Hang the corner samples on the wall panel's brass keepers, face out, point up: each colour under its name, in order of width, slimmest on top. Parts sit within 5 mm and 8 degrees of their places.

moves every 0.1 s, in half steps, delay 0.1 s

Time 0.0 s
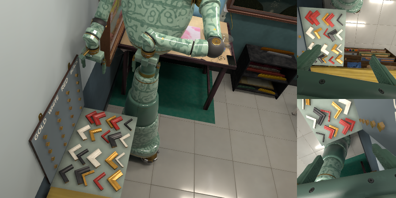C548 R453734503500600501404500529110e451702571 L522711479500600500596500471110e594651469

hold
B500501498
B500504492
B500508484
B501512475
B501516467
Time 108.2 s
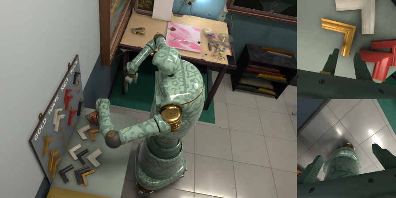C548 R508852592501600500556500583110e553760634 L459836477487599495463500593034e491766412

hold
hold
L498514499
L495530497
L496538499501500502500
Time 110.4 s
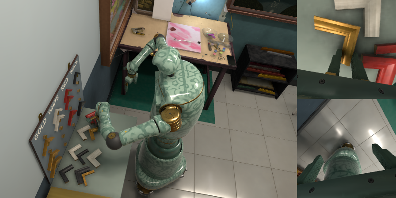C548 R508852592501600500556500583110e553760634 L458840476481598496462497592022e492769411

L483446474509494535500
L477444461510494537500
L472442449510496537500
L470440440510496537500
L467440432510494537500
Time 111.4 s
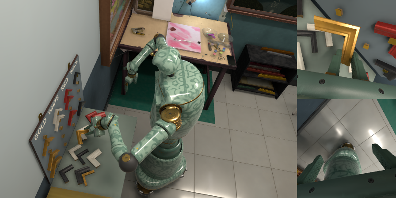C548 R508852592501600500556500583110e553760634 L443810447427568507468458585022e513762378

L459438409510496537500
L460440411510496539500
L463444417510494539500
L464446420510494539500
L464448427510494539500
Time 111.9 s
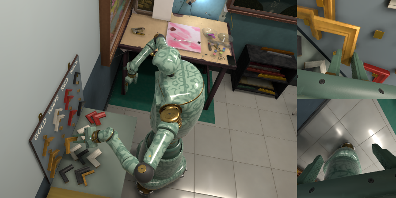C548 R508852592501600500556500583110e553760634 L432794424408538508482441579022e530759366

L466452433510494539500
L470456442508494539500e512506497
L473460453508494539500
L477468469509494535500
L481480482507496527500
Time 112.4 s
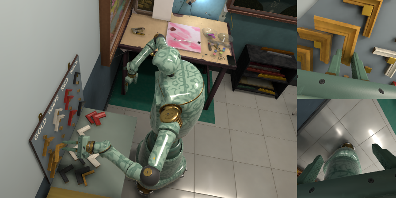C548 R508852592501600500556500583110e553760634 L424782407400504505501431573022e536760364

L486488493505498517500
hold
L500498500
hold
hold
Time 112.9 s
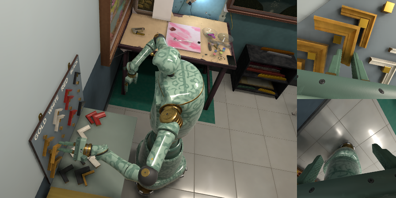C548 R508852592501600500556500583110e553760634 L421780405401490503509429570022e534764366

L480504503498500501500
L460506504496500501500
L458506505
L470504504
L484504500
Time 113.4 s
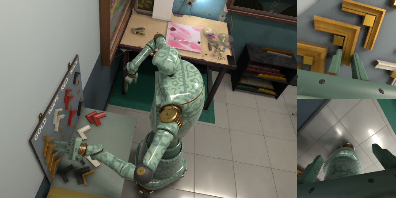C548 R508852592501600500556500583110e553760634 L413781406401490503509430571022e528767369

L494508500
L496512499
L496514501
hold
hold
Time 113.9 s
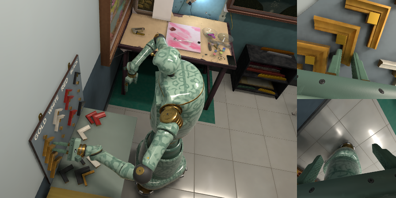C548 R508852592501600500556500583110e553760634 L413783406401490503509431571022e528768370

L496504499
hold
L496504499502500499512
L496502499500500500500
L498502501
L504496499
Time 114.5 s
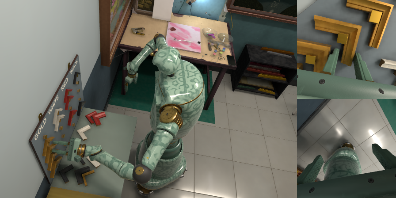C548 R508852592501600500556500583110e553760634 L412783406401490503509431572034e528768370

L506494500
L512496499
L520498497
L534500495498500494500
L544504495498498486500
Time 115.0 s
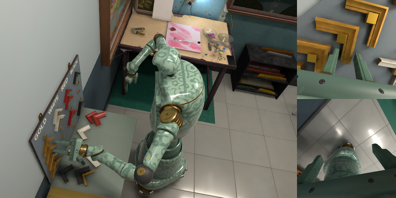C548 R508852592501600500556500583110e553760634 L417783405400492503508431572034e531766367

L545510496496498476500
L541518497494498469500
L533526500495498464500
L527532501495498464500
L521538503495498464500
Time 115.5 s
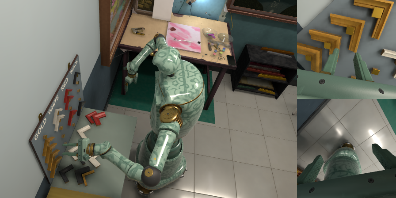C548 R508852592501600500556500583110e553760634 L427788404402519501488435575034e538759363

L515544502495498464500
L509548504494498462500
L508552506494496462500
L504554507495496464500e468492511
L502556508495498464500
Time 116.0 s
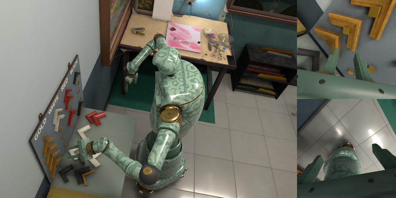C548 R508852592501600500556500583110e553760634 L429802405413550496466447577034e533757365

L500556506495498464500
L500558506496496462500
L498558507494496462500
L496558507495498464500
L496554507495498464500
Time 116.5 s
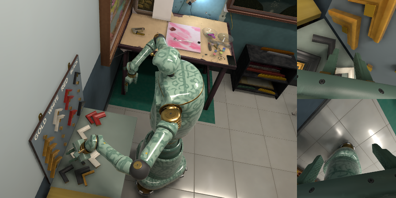C548 R508852592501600500556500583110e553760634 L428817407435575491449465579034e521757371

L500554506495496464500
L500550506495496464500
L501546504495498464500
L505540503495498464500
L506536500495496466500
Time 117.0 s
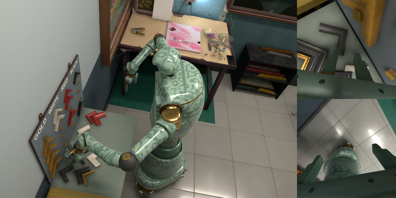C548 R508852592501600500556500583110e553760634 L428829408460591486440486579034e511759379

L504528501497498472500
L502522499496498478500
L502512499
L502504499499500496500
hold
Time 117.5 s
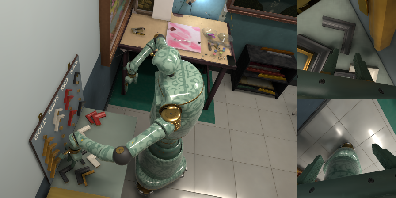C548 R508852592501600500556500583110e553760634 L429835408479596482437500578034e503761388

hold
L497514497501498502500
L494530493
L495538495
L498538499e493512512
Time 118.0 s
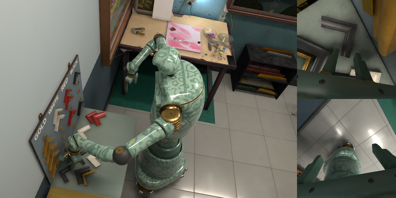C548 R508852592501600500556500583110e553760634 L428840408479596482436500577034e503762388

L500530500
L500520500
L502510499
hold
hold
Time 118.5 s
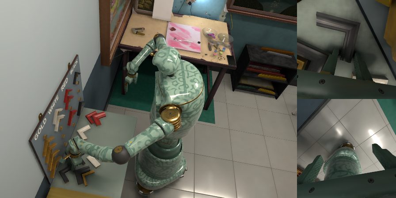C548 R508852592501600500556500583110e553760634 L428846408478596482436500577034e502765391

hold
L500500500500498500466
hold
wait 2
L502494499
L502486499
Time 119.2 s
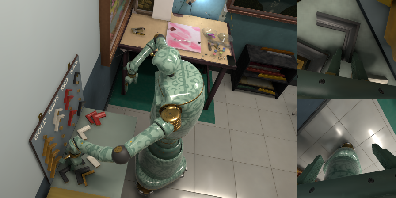C548 R508852592501600500556500583110e553760634 L428846408478596482436500577022e501765391

L500474500501500504500
L498462501501500510500
L505450511501502520500
L523442531504502530500
L533438555503500536500
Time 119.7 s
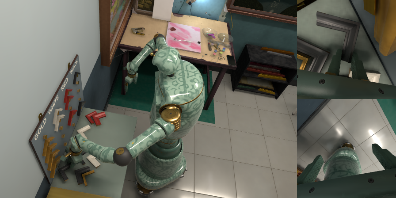C548 R508852592501600500556500583110e553760634 L429837409468593483437492577022e507760383

L531436577504500538500
L524440591503500536500
L517444597503500536500
L512446600504500538500
L508448601504502540500
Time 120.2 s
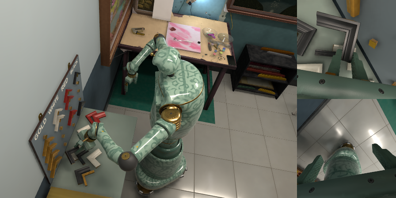C548 R508852592501600500556500583110e553760634 L435821431438577487444468576022e509760381

L506448602504502540500
L504450602504500538500e459522554
L502450603504500538500
L501450605504500538500
L501452605504502538500
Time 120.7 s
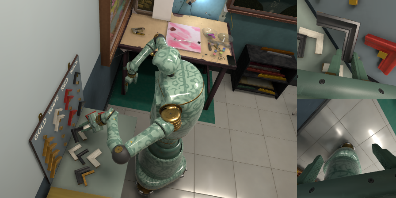C548 R508852592501600500556500583110e553760634 L437807459415551490460448575022e498767397

L499450604504502538500
L498450602504500540500e469532593
L499450604504500540500
L499450604504502538500
L498448602504502538500
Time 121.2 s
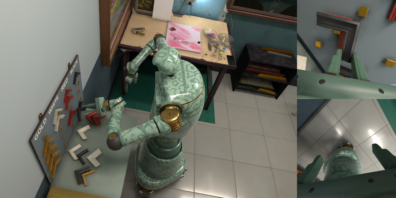C548 R508852592501600500556500583110e553760634 L437795484403522492479435573022e492774417

L498448600504502538500e489502600
L494450595504502538500e493492597
L491458577503500534500e497490582
L489472551501500527500
L488486526500502516500
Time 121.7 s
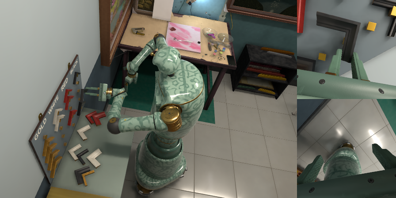C548 R508852592501600500556500583110e553760634 L436781511401485492505429570022e490775445

L494494508
hold
L499500498500500500500
L499500498
hold
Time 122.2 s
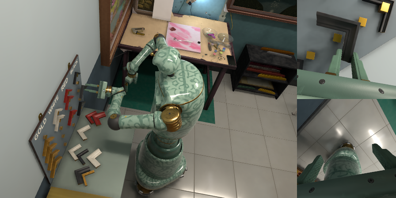C548 R508852592501600500556500583110e553760634 L434780513402480493509429570022e490775446

hold
L484504502
L468506502
L464504503
L470502504
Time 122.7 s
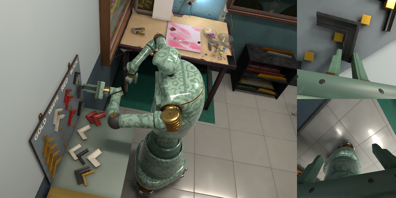C548 R508852592501600500556500583110e553760634 L429781513402480493509429570022e489773448

L484506502
L496510501
L498512499
L499512498
L499508498
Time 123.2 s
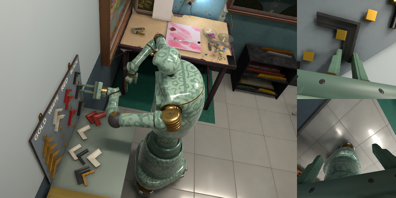C548 R508852592501600500556500583110e553760634 L427783514402480493509429570022e490774449

hold
hold
L500502500502500499512
L500502500500500500500
L502498499
L504496499
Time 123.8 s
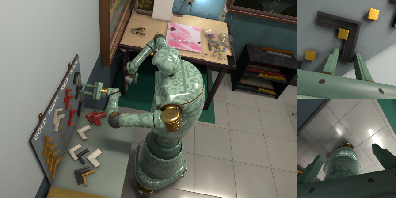C548 R508852592501600500556500583110e553760634 L427784514402480493510430570034e490774449

L512496497
L520498497
L532500496500500494500e501506489
L544502493498500486500e502510483
L543510484498498476500e502514475
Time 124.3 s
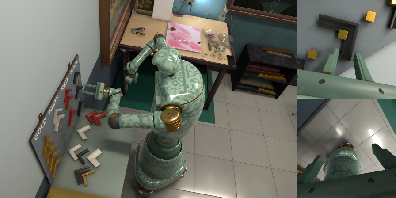C548 R508852592501600500556500583110e553760634 L431784513402482493508429570034e490775447

L537518476497498466500
L528524464496498462500
L521530455498498461500
L512536445498498461500
L506542436496498462500
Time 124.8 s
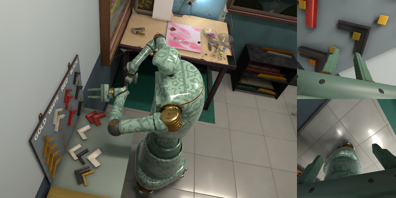C548 R508852592501600500556500583110e553760634 L440790504401515492484433572034e491780434

L499548428496498462500e507498432
L496550422498498461500e506490428
L492550417498498461500e509486425
L490554414496498462500e512484427
L485554413496498462500e514478430
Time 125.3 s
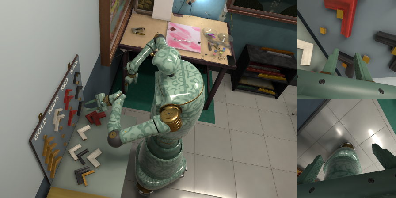C548 R508852592501600500556500583110e553760634 L439803484413548490461445574034e494778415

L486556415496498462500e516478436
L486556415498498461500
L486556417498498461500
L485554421497498459500
L487552427496498460500
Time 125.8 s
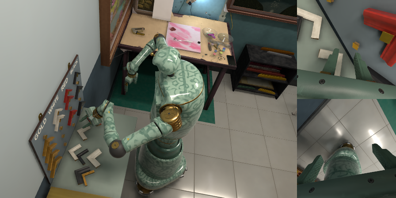C548 R508852592501600500556500583110e553760634 L435817463433573487445463575034e497774402

L491548434496498462500
L495544441498498461500
L499540449498498461500
L502536460497500464500
L502530475496500470500
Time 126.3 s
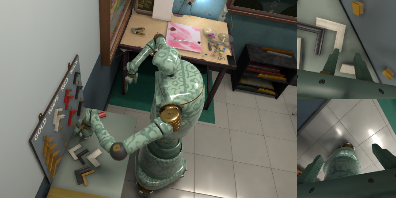C548 R508852592501600500556500583110e553760634 L433831445467593483434490574034e498772400

L501522487498498478500
L501510496
L499502498499500498500
hold
L500498500500500500500
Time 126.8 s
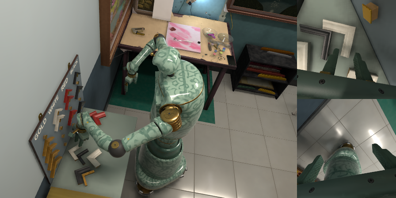C548 R508852592501600500556500583110e553760634 L433835442480596482433500574034e496772403

hold
L500500500
L497514497
L495530495
L497538497
L499538498
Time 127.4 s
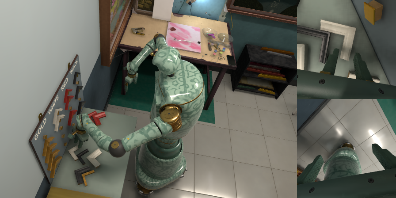C548 R508852592501600500556500583110e553760634 L432841442480596482433500574034e497774405

L500530500
L502522501500500500500
L500510500
hold
hold
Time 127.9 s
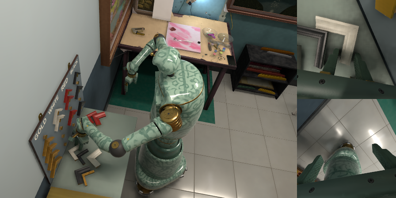C548 R508852592501600500556500583110e553760634 L432846442480596481433500574034e497777406

hold
L502500499500500500466
hold
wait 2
L500494500
L500488500
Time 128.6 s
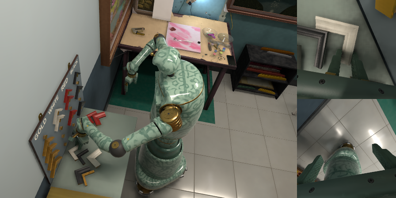C548 R508852592501600500556500583110e553760634 L432846442480596481433500574022e497777406

L500474500501500504500
L500460500501500510500
L505450497501500518500
L517448495501500529500
L526446495503502536500
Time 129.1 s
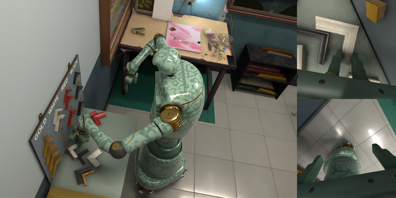C548 R508852592501600500556500583110e553760634 L432837441470594482433493574022e500773398

L526444495504502538500
L519442495504502538500
L514440496502502539500
L507438496502500539500
L503438497504500538500
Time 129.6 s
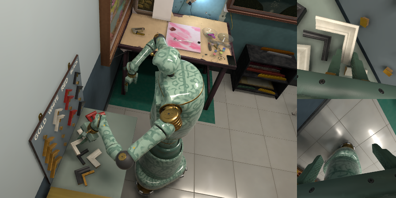C548 R508852592501600500556500583110e553760634 L437821440439578486442468575022e509772385

L497438497504502538500
L495438497502502539500e519492478
L491438498502502539500
L489438499502502539500
L487440499504502540500
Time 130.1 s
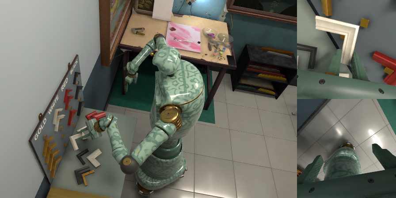C548 R508852592501600500556500583110e553760634 L436805440415552489458447574022e514771380

L485440498504500540500
L483444498502500539500
L482446501502502539500
L482450501504502538500
L484454500504502540500
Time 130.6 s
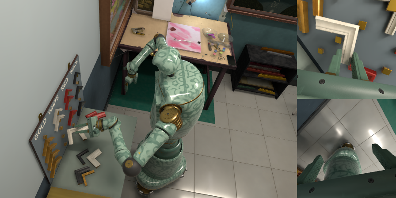C548 R508852592501600500556500583110e553760634 L432790440402519491481434572022e516773379

L484458500503502541500e497508505
L484462500502502539500
L484470500503500534500
L484480502503500528500
L488490501501500518500
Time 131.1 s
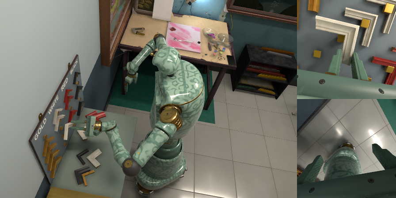C548 R508852592501600500556500583110e553760634 L427781440401488493503429571022e515775380

L494496502
hold
hold
L480502501
L460506504498502501500
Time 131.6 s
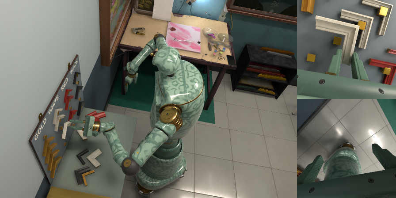C548 R508852592501600500556500583110e553760634 L425780440402480493509429570022e514777383

L456504507
L468504504498500499500
L484506502
L494510500
L496514499
